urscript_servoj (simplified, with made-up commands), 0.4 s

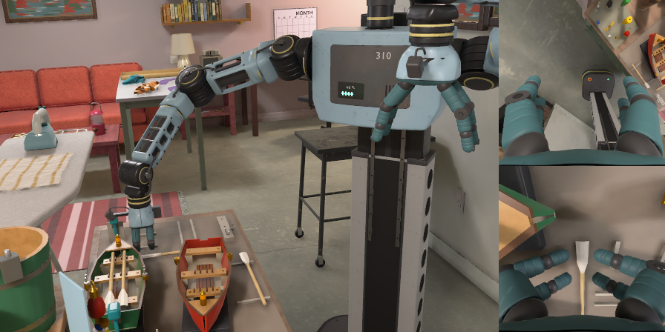R joints 49 71 -87 71 -91 52 -45, 400 -514 36, 0 0 -100, -71 -70 0, 27, tips 19 -22 109, 19 22 109, -19 22 109, -19 -22 109. L joints 126 41 -111 84 -64 97 -51, 509 226 470, 0 0 -100, 0 -100 0, 112, tips 19 66 131, 19 -66 131, -19 -66 131, -19 66 131. Torso joints 698. Base. Camera 1258 401 678, -79 -52 -32, -54 84 -4
right: servoj([0.8614, 1.2408, -1.5237, 1.2432, -1.5843, 0.9033, -0.7817])
right: rq_move(192)
right: set_thumb([0.019, -0.022, 0.109])
right: set_index([0.019, 0.022, 0.109])
right: set_middle([-0.019, 0.022, 0.109])
right: set_ring([-0.019, -0.022, 0.109])
left: servoj([2.1936, 0.7204, -1.9306, 1.4630, -1.1253, 1.6910, -0.8855])
left: rq_move(0)
left: set_thumb([0.019, 0.066, 0.131])
left: set_index([0.019, -0.066, 0.131])
left: set_middle([-0.019, -0.066, 0.131])
left: set_ring([-0.019, 0.066, 0.131])
set_torso([0.698])
set_base([0.000, 0.000, 0.0000])

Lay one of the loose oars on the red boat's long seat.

right: servoj([0.8207, 1.1767, -1.5287, 1.1527, -1.5639, 0.8569, -0.8159])
right: rq_move(193)
set_base([0.000, 0.000, 0.0001])
